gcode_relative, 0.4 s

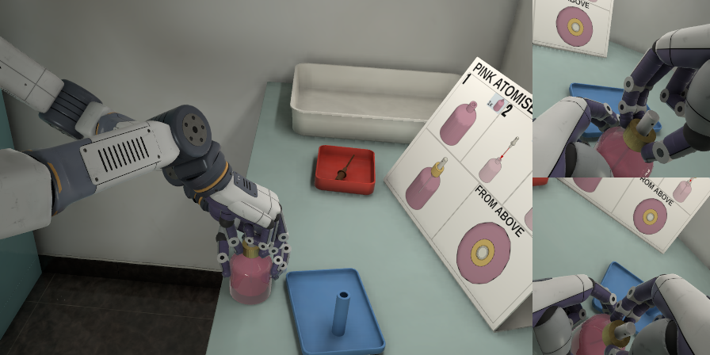R 667 18 891, -1 0 -100, 98 18 -1, 21, tips 15 30 123, 23 66 125, 6 65 124, -9 40 63, -21 39 57. L 667 18 846, 12 -87 -47, -99 -13 0, 58, tips 15 -11 124, 23 -84 125, 7 -85 125, -10 -43 56, -22 -42 51. Camera 729 -658 1449, -5 84 -54, 100 9 4

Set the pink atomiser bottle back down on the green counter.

T1 G91 G1 X0.9 Y-0.4 Z0.2 A0.1 B0.0 C-45.9 S4.9
T1 M100 (thumb) -0.2 -2.4 1.2
T1 M100 (index) -0.5 -0.2 0.5
T1 M100 (middle) -0.6 -0.2 0.3
T1 M100 (ring) -0.9 -0.1 -3.3
T1 M100 (little) 0.4 0.2 -2.6
T2 G91 G1 X0.0 Y-0.1 Z0.0 A0.0 B0.0 C0.0 S42.8
T2 M100 (thumb) 0.5 -3.3 -0.9
T2 M100 (index) -0.4 1.7 -0.5
T2 M100 (middle) -0.7 2.7 -0.8
